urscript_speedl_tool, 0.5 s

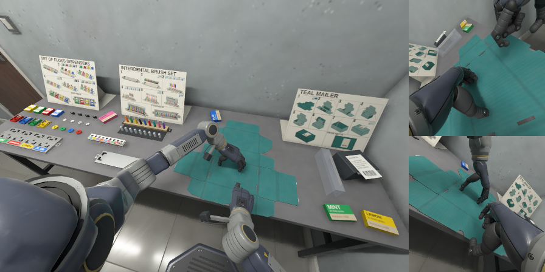R 121 628 221, 8 97 23, 28 -25 93, 34, tips 15 13 110, 15 81 111, 6 44 74, -10 41 66, -21 39 60. L 121 645 387, 2 100 1, -96 1 29, 80, tips 15 0 124, 21 -94 125, 4 -94 125, -12 -95 122, -28 -96 107. Base. Camera 661, 0 74 67, 100 0 0

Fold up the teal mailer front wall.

speedl(in_tool([-0.001, 0.003, 0.008, 0.00, 0.00, -0.01]), a=5) # right
rq_move(165) # right
set_thumb([0.000, 0.000, 0.000]) # right
set_index([0.000, 0.000, 0.000]) # right
set_middle([0.000, 0.000, 0.000]) # right
set_ring([0.000, 0.000, 0.000]) # right
set_little([0.000, 0.000, 0.000]) # right
speedl(in_tool([0.000, 0.000, 0.000, 0.00, 0.00, 0.00]), a=5) # left
rq_move(46) # left
set_thumb([0.002, 0.001, -0.002]) # left
set_index([0.000, 0.000, 0.000]) # left
set_middle([0.000, 0.000, 0.000]) # left
set_ring([0.000, 0.000, 0.000]) # left
set_little([0.000, 0.000, 0.000]) # left
set_base([0.000, 0.000, 0.000])
